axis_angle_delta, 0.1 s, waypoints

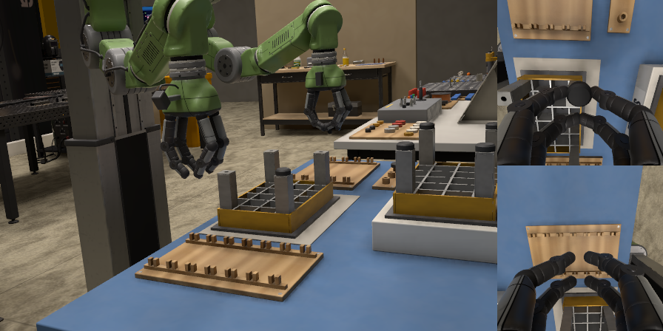R 424 -422 195, 0 0 -100, -100 0 0, 10, tips 18 -13 146, 18 13 147, -18 13 146, -18 -13 146. L 482 81 185, 1 0 -100, 100 0 1, 24, tips 19 19 145, 18 -21 146, -18 -5 140, -18 5 140. Base. Camera 917 -1166 385, -46 86 -21, 89 45 -7

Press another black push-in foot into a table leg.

right position: 0.0 0.0 0.0; gripper: 1.0; thumb: 0.0 0.1 0.0; index: 0.0 0.0 0.0; middle: 0.0 -0.1 0.0; ring: 0.0 0.0 0.0
left position: -8.2 -15.6 -0.1; rotation: -0.22 0.93 -0.30 0.9; gripper: 1.0; thumb: 0.0 -3.4 -1.9; index: 0.0 4.7 -3.0; middle: 0.0 2.9 -2.0; ring: 0.0 -2.8 -2.0
base: 0.0 0.0 0.0
